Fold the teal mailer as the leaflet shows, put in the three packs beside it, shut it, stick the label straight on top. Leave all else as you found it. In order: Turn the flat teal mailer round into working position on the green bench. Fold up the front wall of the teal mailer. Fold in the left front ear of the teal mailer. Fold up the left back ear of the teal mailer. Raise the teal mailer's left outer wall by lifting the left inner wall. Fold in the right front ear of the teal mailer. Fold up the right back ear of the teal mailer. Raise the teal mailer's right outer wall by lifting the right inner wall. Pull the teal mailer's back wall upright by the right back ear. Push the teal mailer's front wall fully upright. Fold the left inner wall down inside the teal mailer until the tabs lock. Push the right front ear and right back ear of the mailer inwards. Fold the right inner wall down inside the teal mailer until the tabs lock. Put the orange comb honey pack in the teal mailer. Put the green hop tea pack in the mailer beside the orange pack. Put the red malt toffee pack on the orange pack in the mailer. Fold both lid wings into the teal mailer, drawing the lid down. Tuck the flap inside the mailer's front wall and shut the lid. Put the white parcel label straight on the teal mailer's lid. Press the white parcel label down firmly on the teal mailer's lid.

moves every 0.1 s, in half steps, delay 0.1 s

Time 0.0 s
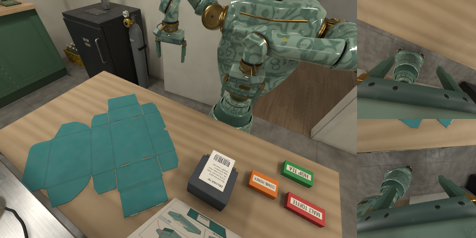C548 R493599436500600501407500537110e487520503 L561609375500600500407501537110e629551354

hold
B501497499
B503491497
R498500501 L498500501 B505482495
L496500501 B508472493
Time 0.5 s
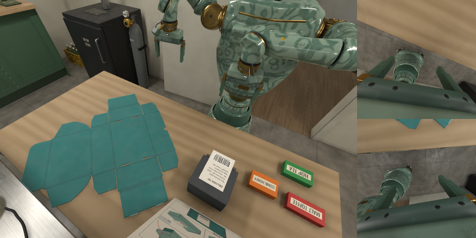C548 R491598436500600501407500537110e485520504 L558609375500600500407500537110e627551354

B510463491
B512457488
B514451486
B516445485
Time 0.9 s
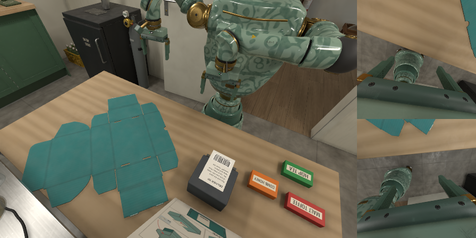C548 R472599442500600501409500540110e471520509 L538609379500600500408500540110e608551355

B517441485
B517440484
B517439484
B516440484
